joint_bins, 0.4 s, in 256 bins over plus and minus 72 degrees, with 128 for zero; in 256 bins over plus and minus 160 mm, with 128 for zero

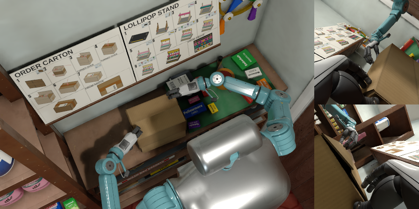R joints 43 39 -52 94 114 -36 -80, 494 -54 199, 36 55 -75, 2 80 60, 32, tips 15 23 125, 21 69 125, 4 70 125. L joints -4 39 2 121 93 -53 -60, 393 187 197, 38 -46 -80, -31 75 -58, 31, tips 15 -23 124, 20 -69 125, 4 -70 125. Torso joints 419. Base. Camera -154 285 1648, 40 -16 -90, -46 -89 -5

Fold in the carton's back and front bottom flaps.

128 127 127 128 127 128 129 78 128 128 128 128 128 128 128 128 128 128 128 127 129 127 129 129 80 128 128 128 128 127 128 129 128 129 128 128 128 128
